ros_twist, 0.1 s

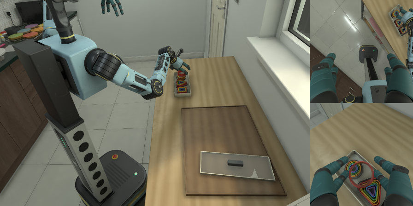R 666 -168 85, 63 -9 -77, -13 -99 1, 57, tips 19 -37 131, 19 36 131, -19 37 131, -19 -37 131. L 438 169 477, 0 0 -100, 0 -100 0, 112, tips 19 66 131, 19 -66 131, -19 -66 131, -19 66 131. Base. Camera -335 -932 775, 54 59 -60, 68 -73 -10

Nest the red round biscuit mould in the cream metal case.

right_twist: {linear: {x: 0.018, y: 0.018, z: -0.060}, angular: {x: -0.01, y: -0.01, z: 0.02}}
right_gripper: {position: 0.057}
right_thumb: {thumb_x: 0.000, thumb_y: 0.000, thumb_z: 0.000}
right_index: {index_x: 0.000, index_y: 0.000, index_z: 0.000}
right_middle: {middle_x: 0.000, middle_y: 0.000, middle_z: 0.000}
right_ring: {ring_x: 0.000, ring_y: 0.000, ring_z: 0.000}
left_twist: {linear: {x: 0.000, y: 0.000, z: 0.000}, angular: {x: 0.00, y: 0.00, z: 0.00}}
left_gripper: {position: 0.112}
left_thumb: {thumb_x: 0.000, thumb_y: 0.000, thumb_z: 0.000}
left_index: {index_x: 0.000, index_y: 0.000, index_z: 0.000}
left_middle: {middle_x: 0.000, middle_y: 0.000, middle_z: 0.000}
left_ring: {ring_x: 0.000, ring_y: 0.000, ring_z: 0.000}
cmd_vel: {linear: {x: 0.000, y: 0.000}, angular: {z: 0.00}}
